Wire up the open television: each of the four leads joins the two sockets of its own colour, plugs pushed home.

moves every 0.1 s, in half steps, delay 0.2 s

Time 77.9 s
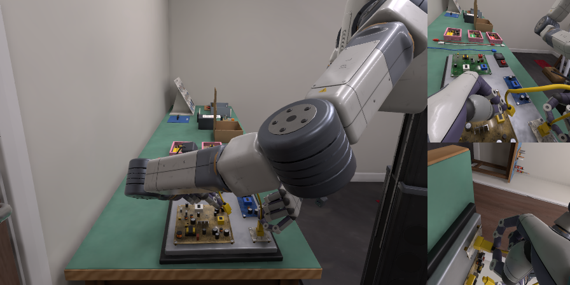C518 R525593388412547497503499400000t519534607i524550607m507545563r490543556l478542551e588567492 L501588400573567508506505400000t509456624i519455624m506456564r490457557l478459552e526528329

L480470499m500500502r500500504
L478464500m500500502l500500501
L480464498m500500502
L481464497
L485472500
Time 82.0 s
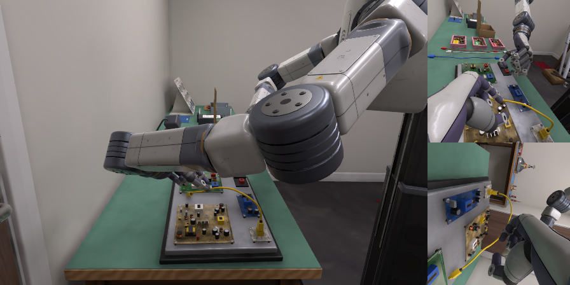C518 R509580433423555467540500408012t517528606i518566608m507544574r490540566l479539560e560522542 L493575399573567508506505400008t515470624i515437625m506457574r490460566l479461559e523524329

L494470518503504503500e488488503
L493474525505510507500
L490482532511520517500
L490488539518530527500
L488496544524540538500
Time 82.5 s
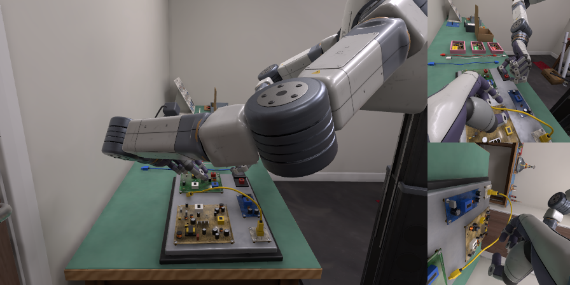C518 R509580433423555467540500408012t517528606i518566608m507544574r490540566l479539560e560523542 L492569402572570506502507400008t515470624i515437625m506457574r490460566l479461559e521522329

L489504548529548544500
L490512550533554549500
L490520550536558555500
L489528548536558555500
L489536546536558555500e487510536
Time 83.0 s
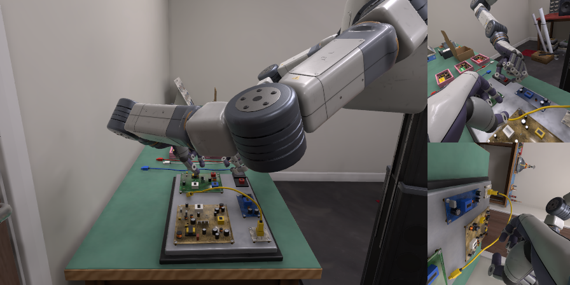C518 R509580433423555467540500408012t517528606i518566608m507544574r490540566l479539560e560523542 L489570412548587502465522409008t515470624i515437625m506457574r490460566l479461559e515525339

L490542543533554549500
L490546539529548544500
L492548534523540536500
L493548529519532529500
L493540520511518517500
